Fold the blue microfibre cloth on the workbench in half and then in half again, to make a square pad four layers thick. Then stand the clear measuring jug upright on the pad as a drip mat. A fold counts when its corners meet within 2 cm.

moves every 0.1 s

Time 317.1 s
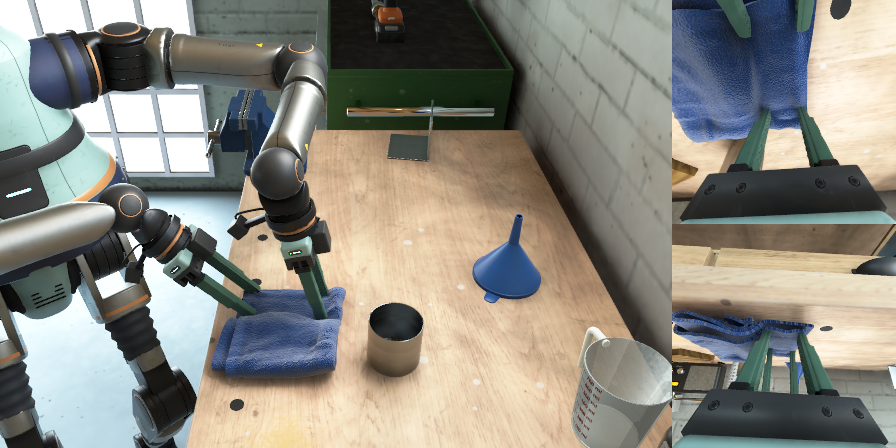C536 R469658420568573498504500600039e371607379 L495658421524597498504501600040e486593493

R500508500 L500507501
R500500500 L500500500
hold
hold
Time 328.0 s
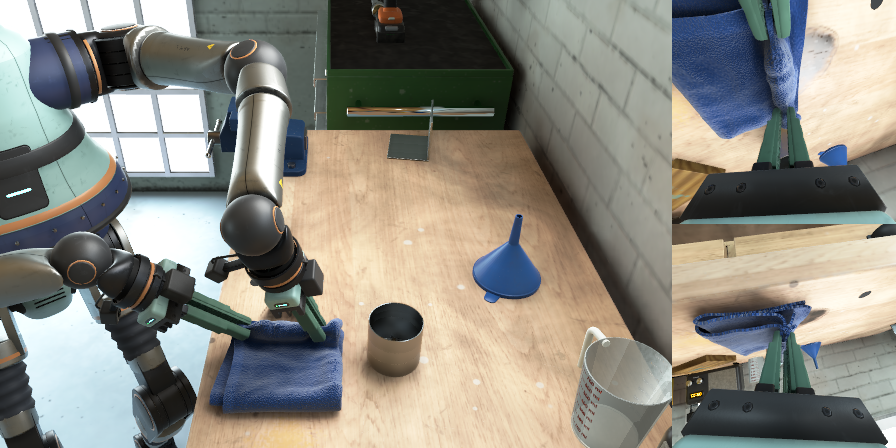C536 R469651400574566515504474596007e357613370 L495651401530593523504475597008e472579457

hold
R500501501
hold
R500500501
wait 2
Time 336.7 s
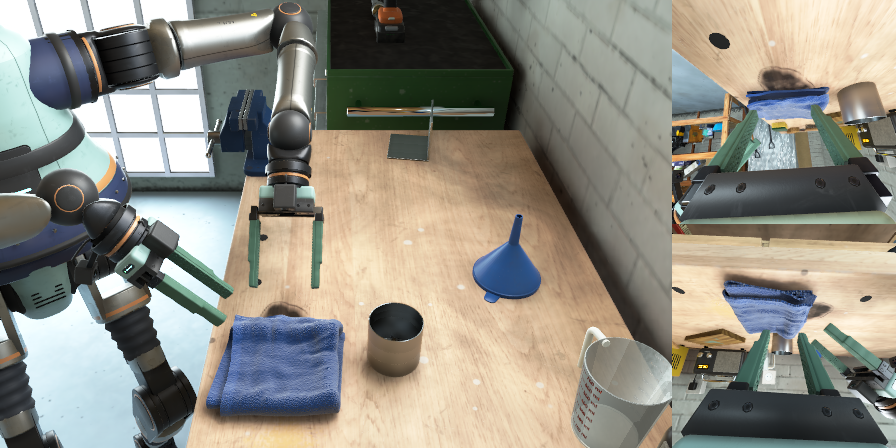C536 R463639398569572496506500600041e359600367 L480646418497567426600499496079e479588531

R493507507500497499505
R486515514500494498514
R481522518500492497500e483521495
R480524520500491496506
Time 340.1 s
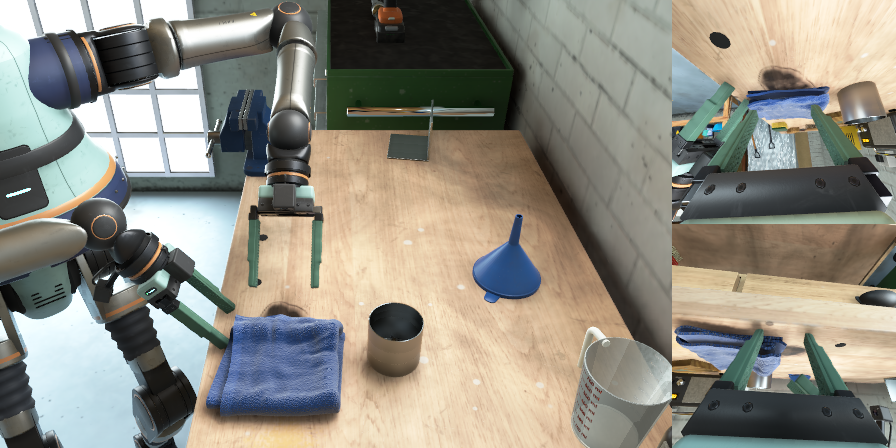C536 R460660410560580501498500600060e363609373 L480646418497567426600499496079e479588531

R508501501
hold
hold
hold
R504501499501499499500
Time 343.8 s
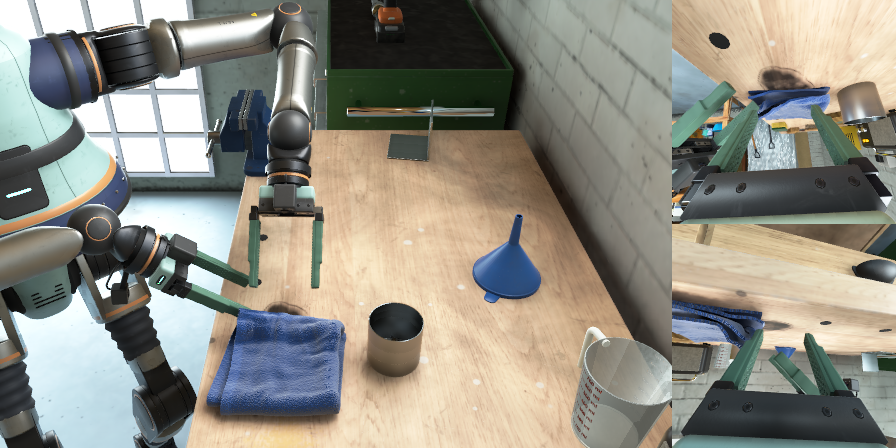C536 R467654419578562510487500599060e361615374 L480646418497567426600499496079e479588531

R496502499500500499500
R492504498
R492504496500500499500
R495503494500500499500
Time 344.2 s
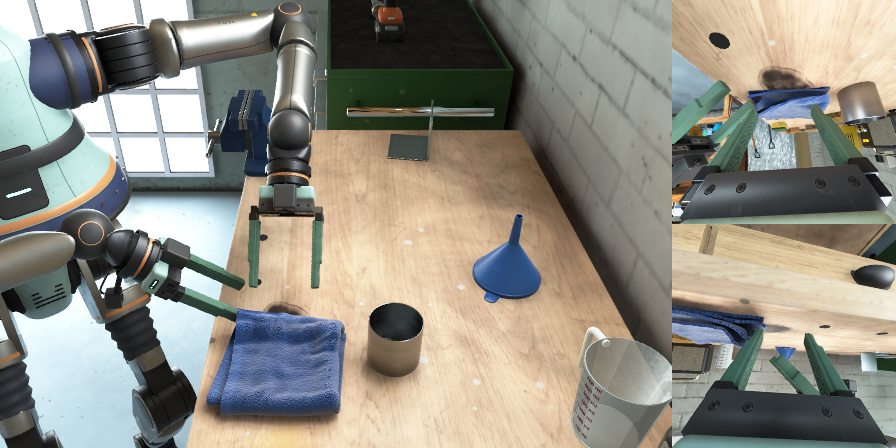C536 R465655418579561510488500599060e359616372 L480646418497567426600499496079e479588531

R498503491501500498500
R500502489501500497500
R503501491500500497500
R507500495500500497500
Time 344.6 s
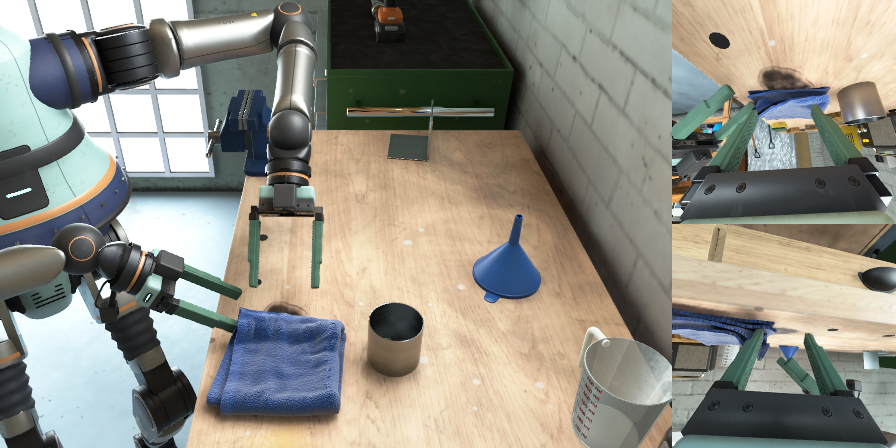C536 R465656414581558510488500599060e355618371 L480646418497567426600499496079e479588531

R510499498500500497500
R510497498500500498500
R508493498501500498500
R506490498501500497500
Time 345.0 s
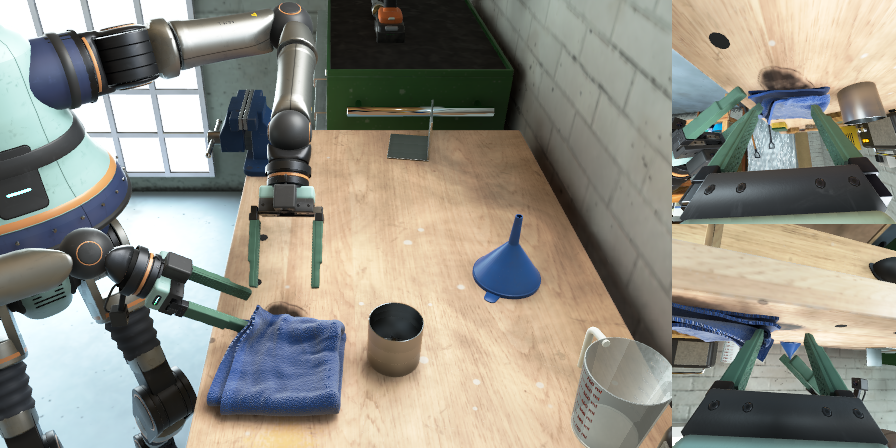C536 R469655413583555510487500599060e357618372 L480646418497567426600499496079e479588531

R504489498
R503490498500500498500
R502494499
hold
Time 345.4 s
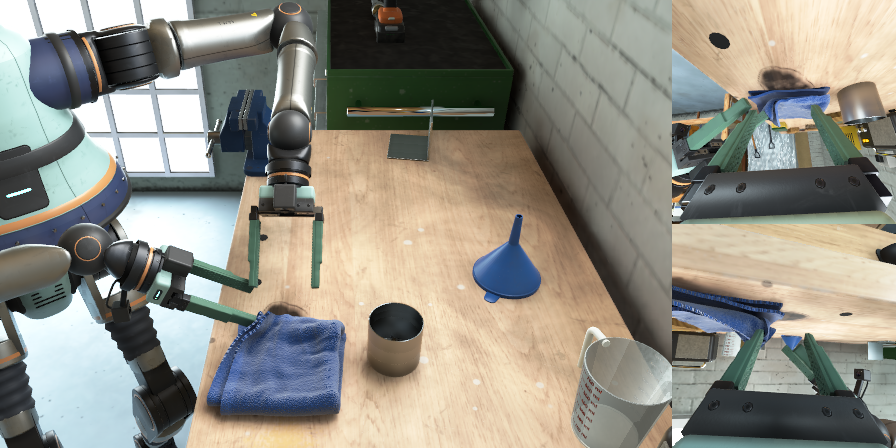C536 R470651412584553511487500599060e357617371 L480646418497567426600499496079e479588531

hold
hold
R498503503500500501500
R495506507500501503500
R494507509499501504500
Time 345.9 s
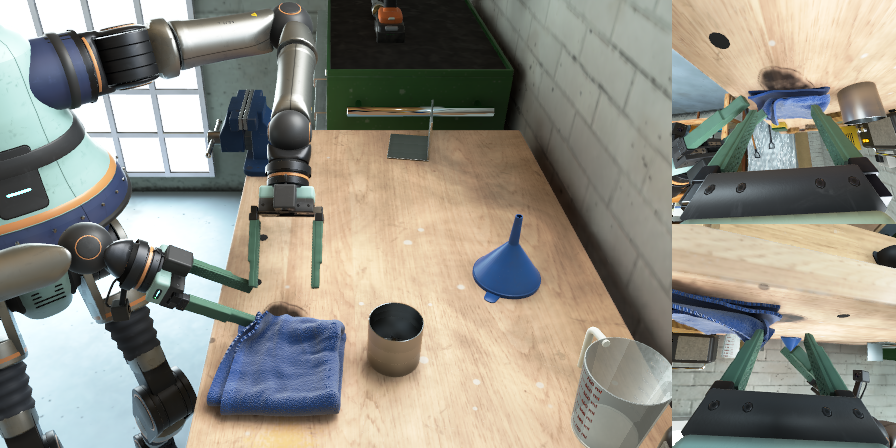C536 R469652413583554510488500599060e357617372 L480646418497567426600499496079e479588531

R494506509499500504500
R494505509500500504500
R494505509500500504500
R493505509499500504500
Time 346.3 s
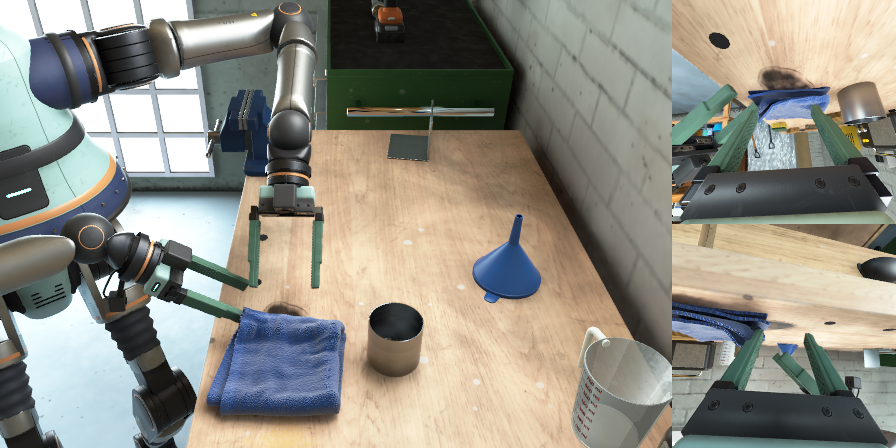C536 R467654417580559510488500599060e359617373 L480646418497567426600499496079e479588531

R492504507499500504500
R492503506500500504500
R493503506500500504500
R496502504
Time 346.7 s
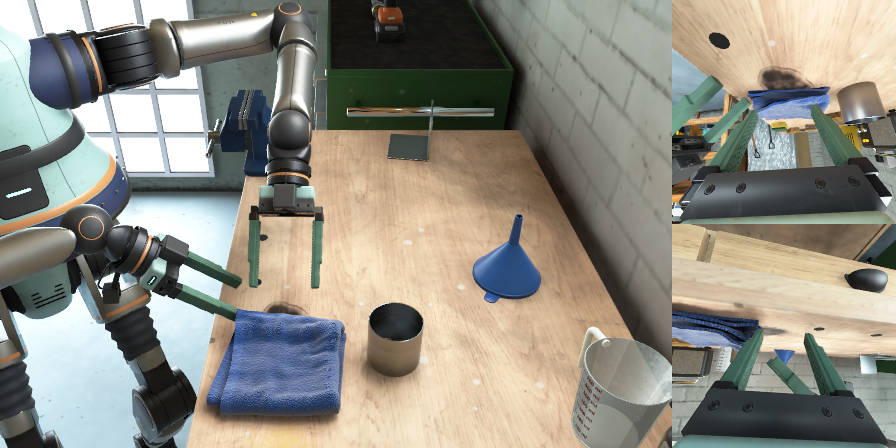C536 R463656420576564509488500599060e360616373 L480646418497567426600499496079e479588531

hold
hold
R495493499500500500503e496500497 L510499488506500500488
R491487498500499500507 L520498477511500500470
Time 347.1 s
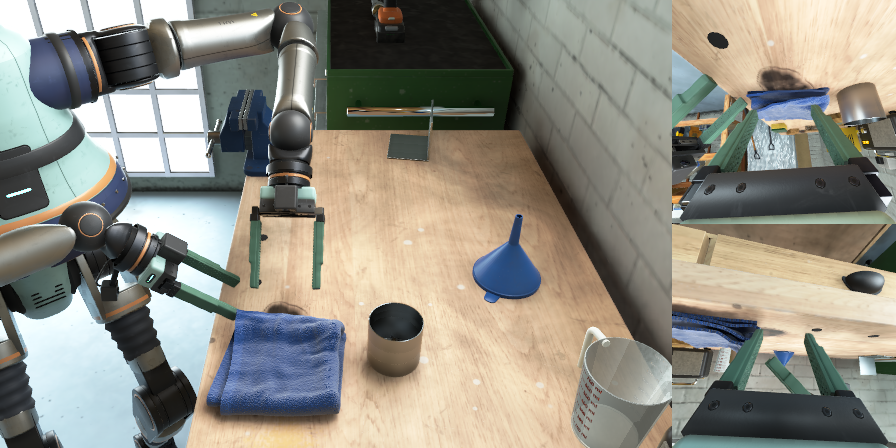C536 R462655420576564509488500599063e359616373 L482646416497569428600499496077e480587528

R494487491500500500500 L526497468515500500500
R502488484 L528497467516500500468
R509491479500501500500 L524499470514500500500
R513494475500502500503 L519502476512500500500
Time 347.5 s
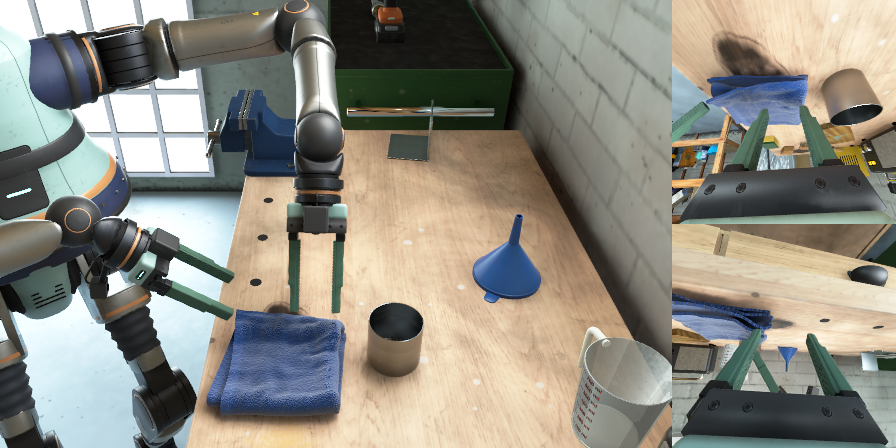C536 R462650414576564509489500599067e357612370 L493645403497584445600501495041e486580505

R513499478500502500500 L512508483508500499500
R511503483 L506513490
R506508492 L502516495501500500500e500503489
R503512498 L501515495501500500500e500503488
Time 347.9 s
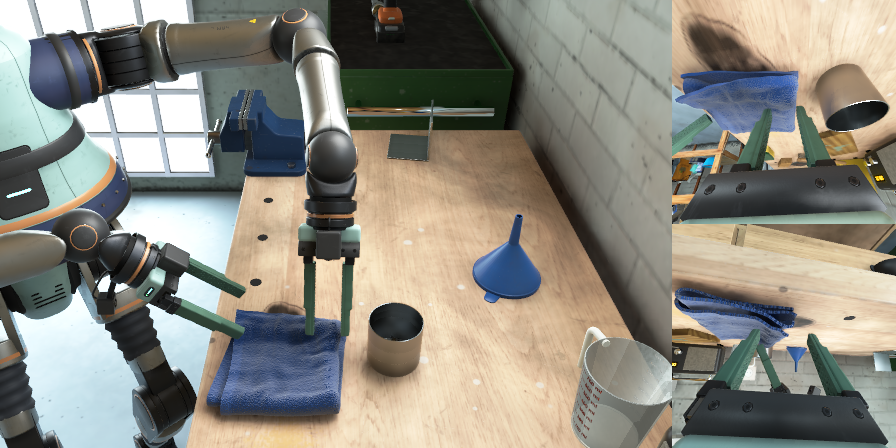C536 R467651407576564507491500600070e358611370 L497650397497588452600501495036e486580494

R502514500 L501515495e500504490
R501512499500501500500 L501512496501499499500
R500507500 L501507498
L500502499500500500500
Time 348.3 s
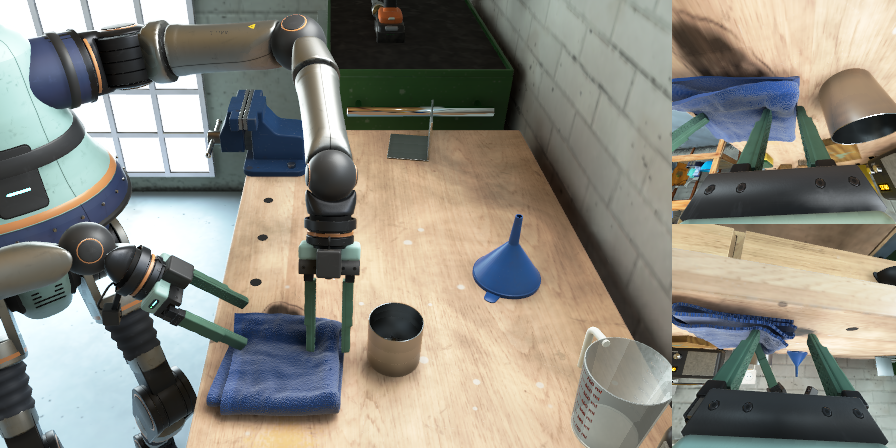C536 R467656407576564507491500600070e358613371 L497655395498588453600500496036e485581491

hold
hold
R500501500 L500501500
L500502500
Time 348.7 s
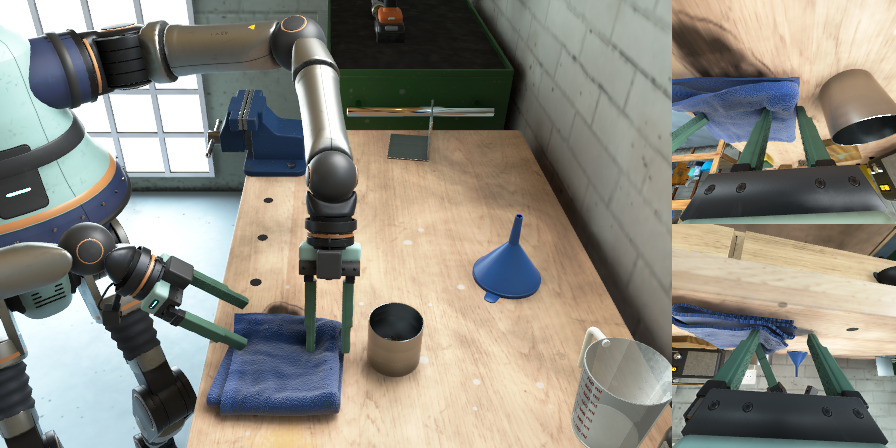C536 R467656407576564507491500600070e358613371 L497655395497588453600500495036e486581491

L499502500
L497501500500500500492
L496501500
L496500500500500500484
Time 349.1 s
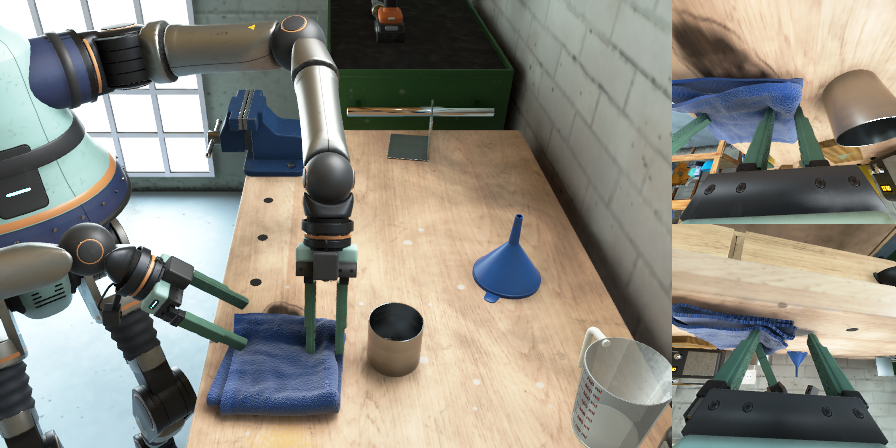C536 R467656407576564507491500600070e358613371 L496655395497588453600500495028e486581491

L496500500
L497500501500500500490
L497500501500500500490
L497500500
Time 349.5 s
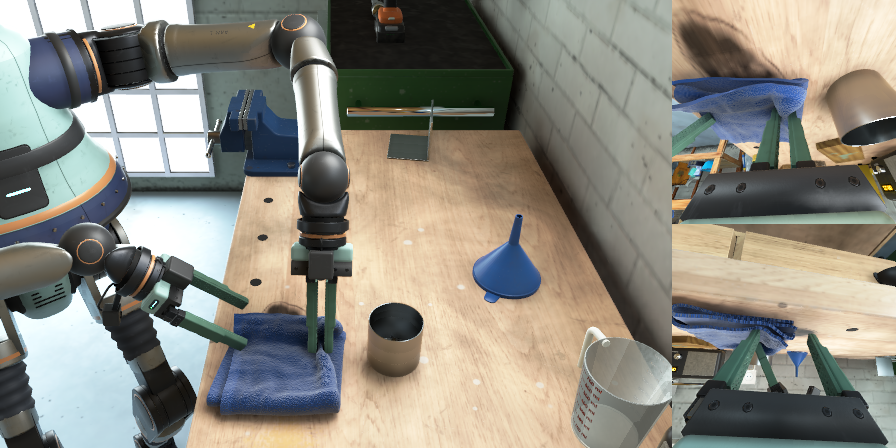C536 R467656407576564507491500600070e358613371 L494655396498588453600500495010e486581491

hold
hold
L500501500500500500495
L500501500500500500495
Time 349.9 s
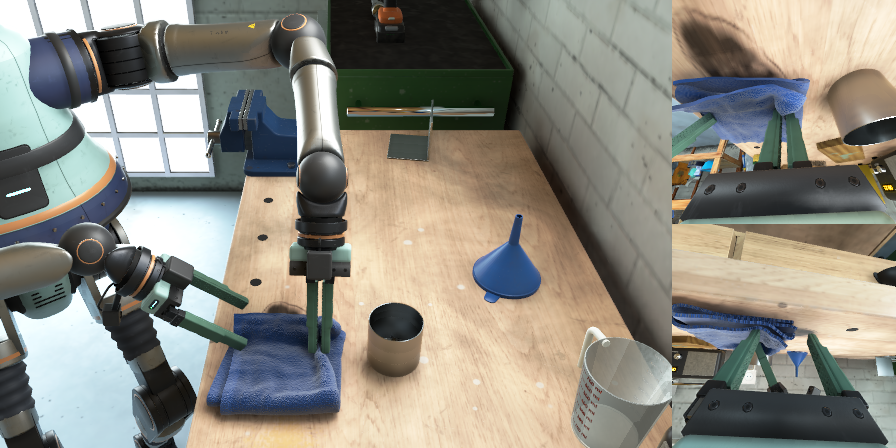C536 R467656407576564507491500600070e358613371 L494655396498588453600500495006e486581491

hold
L500500500
hold
L500500500500500500490
L499501500
hold
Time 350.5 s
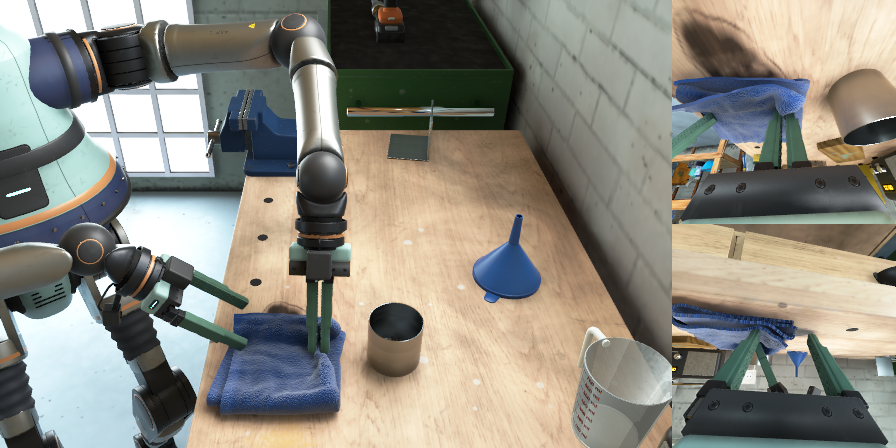C536 R467656407576564507491500600070e358613371 L493655396498588453600500495005e486581491

hold
hold
L500495500
L499489500
L498485499499500500500
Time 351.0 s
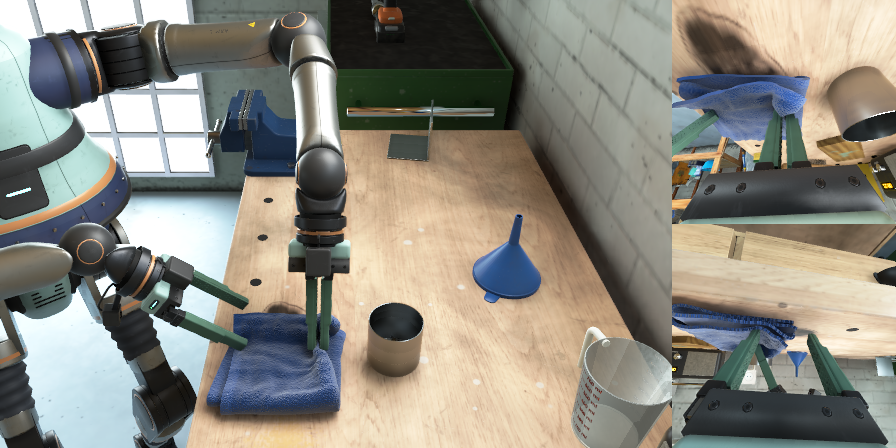C536 R467656407576564507491500600070e358613371 L493653396498588453600500495005e485580492

L497484498498500500500
L496483496497500500500
L495484495497500500500
L495486496497500500500e499493502
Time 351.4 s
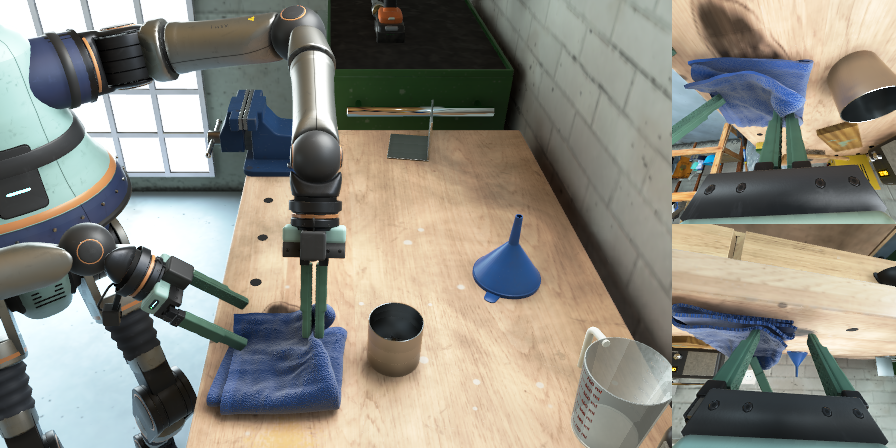C536 R467656407576564507491500600070e358613371 L491646394498586450600500495005e485578494

L496488496497500500500
L498493498
hold
L500500500
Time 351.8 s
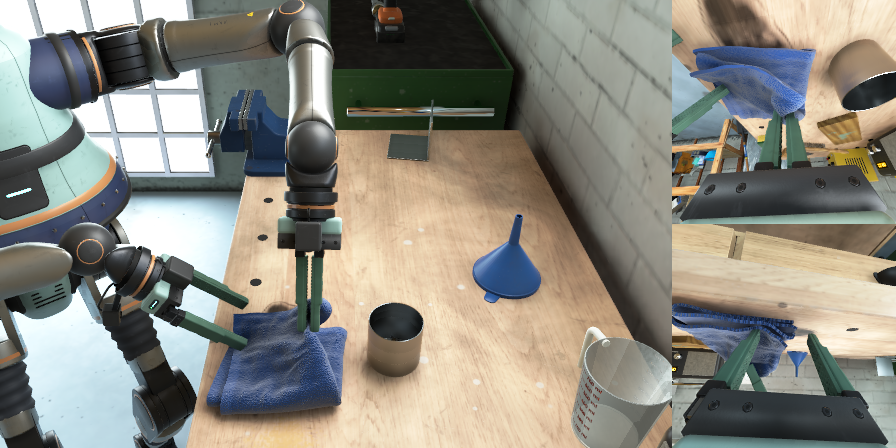C536 R467656407576564507491500600070e358613371 L490643393498585447600500495005e485577494

hold
R500499500500500500496
R496493500501499499500
R493485500502499497496
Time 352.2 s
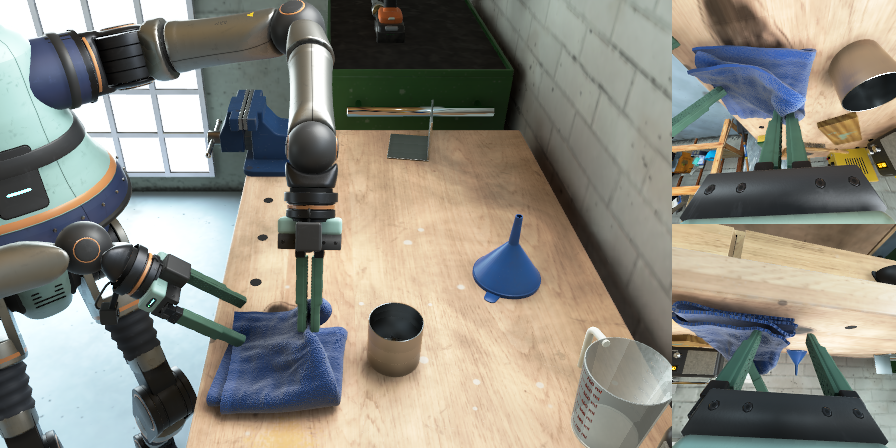C536 R466654407577563508491499600062e357613370 L490643393498585447600500495005e485577494

R492484500505502496500
R493487501510504496497 L499500500
R494492501513506496500
R495495501515507496497
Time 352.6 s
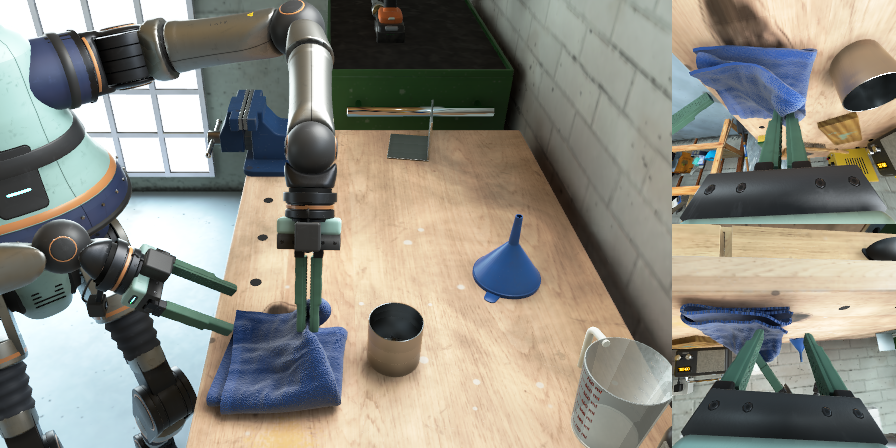C536 R463649407581557511497485599056e352616368 L490643393498585447600500495005e485577494

R495496501516508496500 L500501500
R495497500516508496497
R496497500516507496500
R496496500515507496496
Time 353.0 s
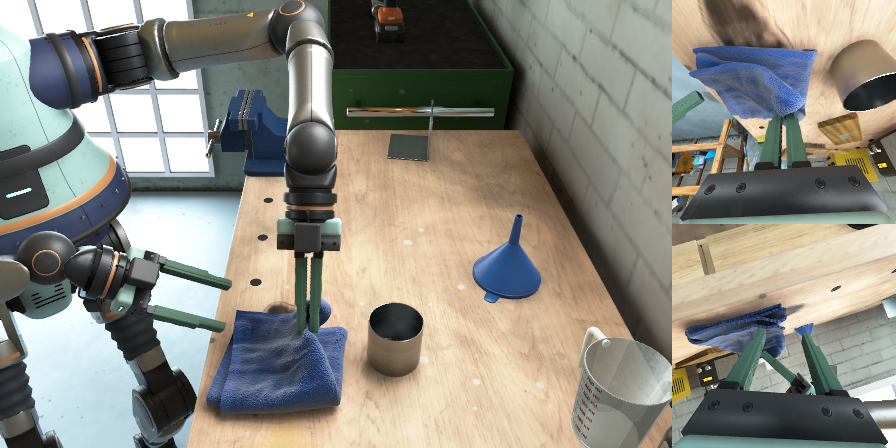C536 R461648408585550514506464593053e346624369 L490643393498585447600500495005e485577494

R496496500516508496500
R496497500516508496500 L499500500
R496499500516507497500
R498500500516506497495
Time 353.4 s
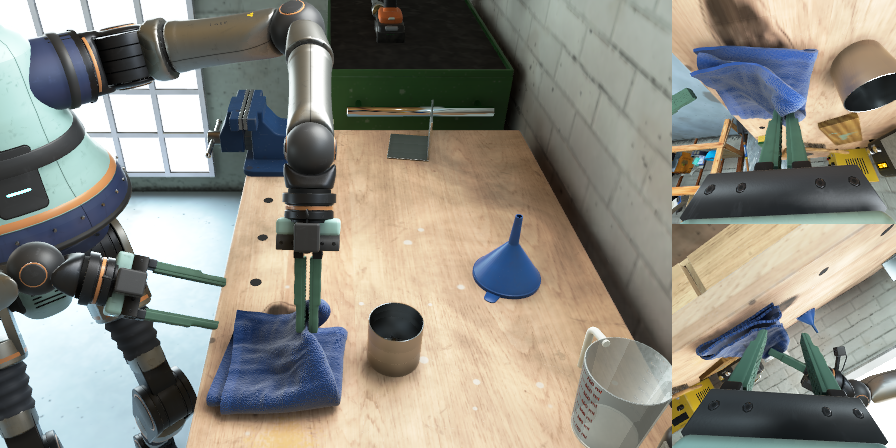C536 R459646408590541515514440579045e340632373 L490643393498585447600500495005e485577494

R499502499516505496500
R500504499516505496500
R501504499517505496500
R501504499517505496496
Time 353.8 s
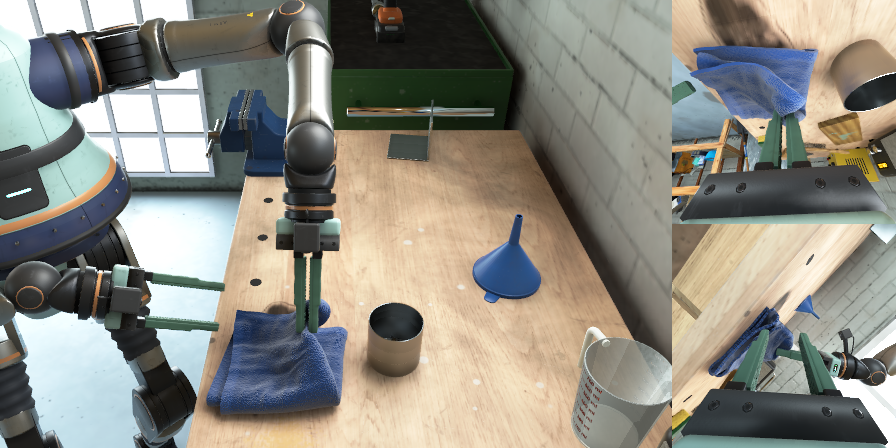C536 R460648407593531517515421560041e336640377 L490643393498585447600500495005e485577494

R501504498517505496500 L499501500
R501504498517504496500
R501504498517504496500
R500504498516505496496
